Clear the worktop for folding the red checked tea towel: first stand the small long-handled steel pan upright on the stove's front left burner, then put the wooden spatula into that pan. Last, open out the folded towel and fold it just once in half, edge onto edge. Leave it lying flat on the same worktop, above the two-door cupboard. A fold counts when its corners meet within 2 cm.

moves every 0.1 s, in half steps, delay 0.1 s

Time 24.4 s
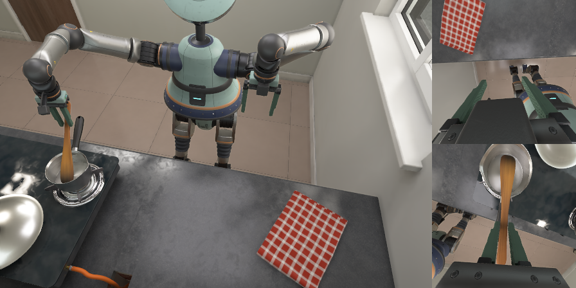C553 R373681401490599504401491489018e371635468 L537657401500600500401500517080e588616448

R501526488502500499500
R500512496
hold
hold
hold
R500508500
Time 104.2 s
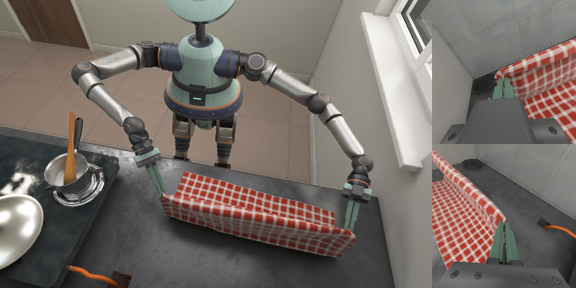C553 R462703350539564433414499449002e387652439 L609702319462525411412521543003e607681439

R514542540506496508500 L508542528514510484500e502508504
R516550546507496510500 L510550531516514480500
R518554551509496509500 L510556536519514476500
R519556553509494509500 L508554536519514476500
R519554553509494509500e506506494 L509552538518516479500
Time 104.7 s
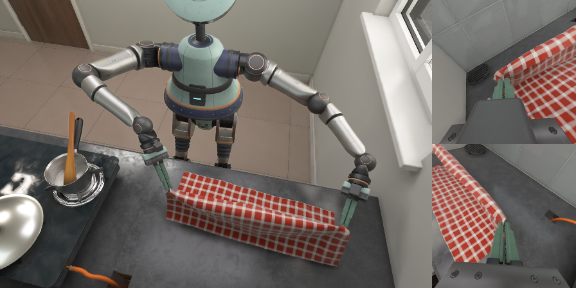C553 R466715361536571439416496446002e387655438 L611715327459544420423530556003e608682440

R519554553508494507500e506506494 L512554539518516479500
R519552553506494508500 L510554540518516479500
R518554556506492508500 L510550540518516479500
R518552556506492508500 L510550540519516481500
R519550553506494508500 L510548540517516482500
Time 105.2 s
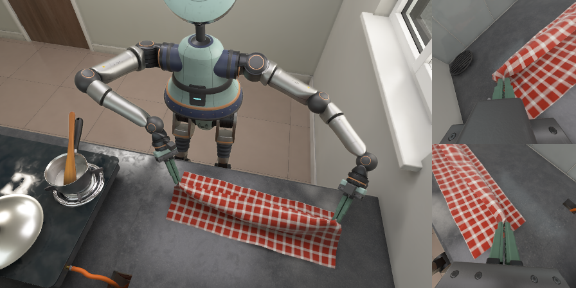C553 R471730376534577446420494440002e389660436 L614729337460565435438533571003e607682439

R519546553508494507500 L511546537514516484500
R519544553507494505500e510514490 L511544537515514485500
R517542550506494506500 L508542536514512488500
R518540547506494506500 L509538534512512489500
R513534541506494506500 L509534529510510490500
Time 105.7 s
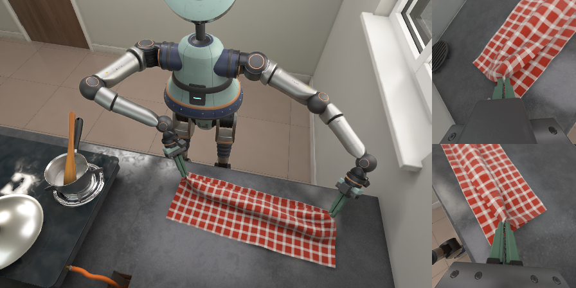C553 R476742390532582453424493436002e393665433 L617742347462578450453530583003e607682439

R510524531 L505524522510508493500
R505514518501498502500 L502512512506506494500
R503504505
L500500500500500500500
hold
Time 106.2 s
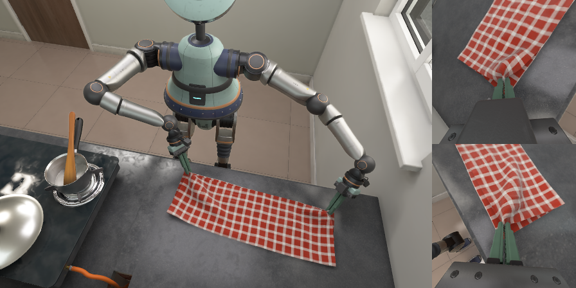C553 R478747396531584455426492433002e394668432 L618746351464583457459528587003e607682439

hold
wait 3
R498510505501500497500 L502510504502504499500
R498520510500500496500 L506522506501508497500
R499526512501500493500e494522506 L506526508502510495500
R499524512501500493500 L505524509503510496500
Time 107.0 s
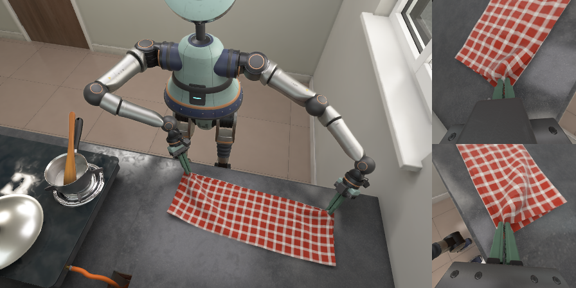C553 R478750397533583455426494434002e393671433 L619749352463583458463528588003e604684436

R499514507 L503514505
hold
hold
hold
R500500500500500500531 L500500500500500500531
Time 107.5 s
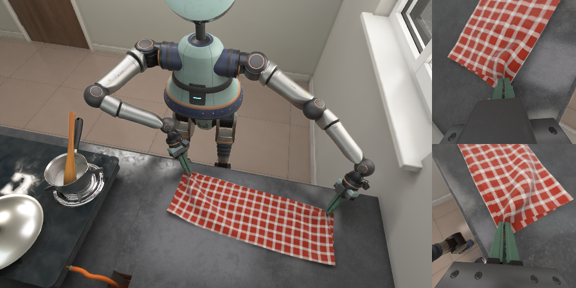C553 R478752399535582456425496434002e392673433 L620752353463584460466528590003e603685434

hold
hold
hold
hold
hold
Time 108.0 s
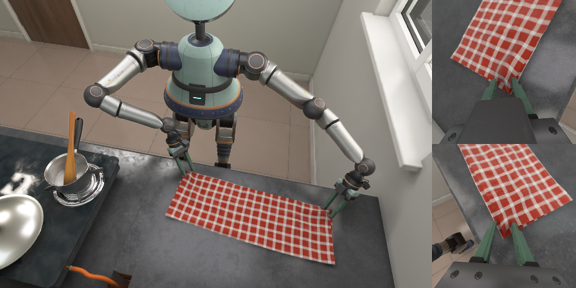C553 R478752399535582456425496434033e392673433 L620751353463584460466528590033e603685434

R500498500 L501506502
R498490501 L502498504
R496480505499500503500 L506488506501500497500
R493470508500500504500 L508474507498500496500
R492462511 L509460509
R492454511502500504500 L509452509497500499500
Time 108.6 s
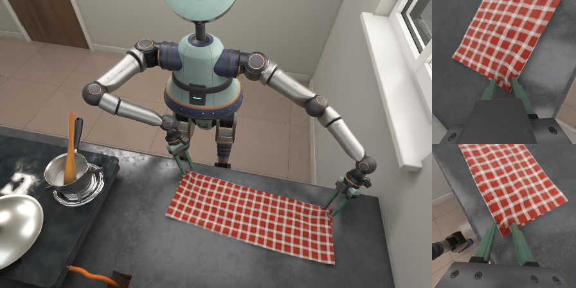C553 R477747400534583455425495434033e390668434 L621747354464584460466529590034e607682439

R490448512e497452506 L510446510
R491442514499500503500 L511440512499500503500
R491440514 L510438510
R492448511501500502500 L506448508
R493460508 L506460506
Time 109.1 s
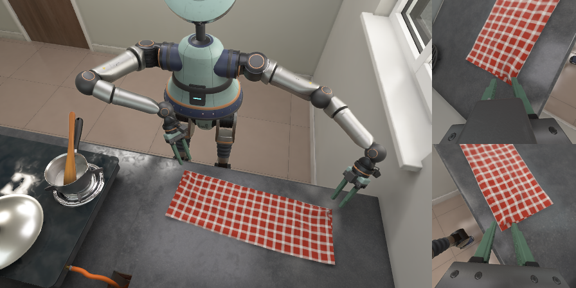C553 R474732403532584456426493434033e388657437 L624731357464583459466530589034e611676444

R497478504501500502500 L505478504
hold
hold
hold
hold
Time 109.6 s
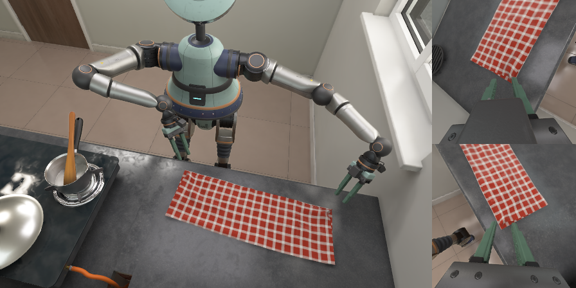C553 R474728404531584456426493434033e387654438 L624727358463583459466529589034e611675445

hold
hold
hold
hold
hold
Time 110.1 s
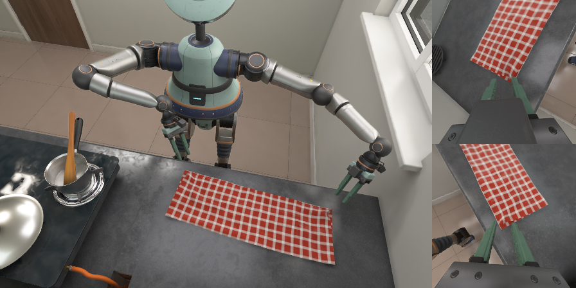C553 R474728404531584456426493434033e387655438 L624727358463583459466529589034e611675445

hold
hold
hold
hold
hold
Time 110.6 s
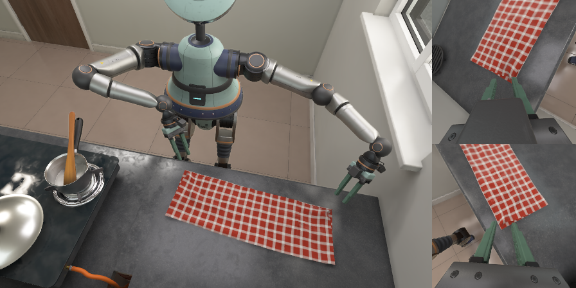C553 R474728404531584456426493434033e387655438 L624727358463583459466529589034e611675445

done
